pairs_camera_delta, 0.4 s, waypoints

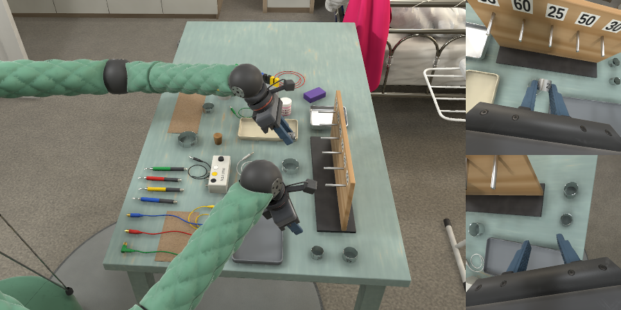R 146 156 1143, 42 49 76, 26 74 -62, 52. L 153 -51 1307, 58 66 48, -15 66 -73, 24. Base. Camera 978, -4 -74 -67

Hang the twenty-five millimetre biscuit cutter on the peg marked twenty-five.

R: position x=+26 y=+42 z=-26 rotation rx=-7.1 ry=+8.8 rz=+2.6 | L: position x=+28 y=+2 z=-5 rotation rx=+1.1 ry=-7.1 rz=+1.1 grip=-9 | base forward=+0 left=+0 turn_left=+0.0
